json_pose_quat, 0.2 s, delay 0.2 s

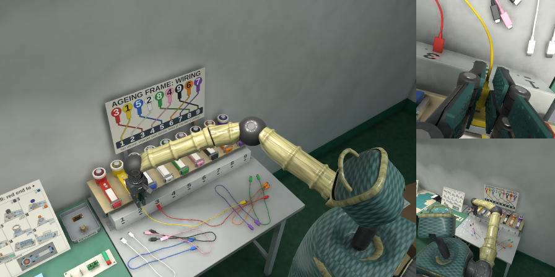R 877 166 144, 3 0 -100, 20 98 1, 12. Camera -10 711 1464, 49 -54 -68, -73 -69 2
{"arm": {"position": [0.877, 0.166, 0.144], "rotation": [0.014, 0.101, 0.995, 0.003], "gripper": 0.012}}

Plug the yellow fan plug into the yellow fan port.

{"arm": {"position": [0.885, 0.165, 0.145], "rotation": [0.013, 0.101, 0.995, 0.003], "gripper": 0.000}}
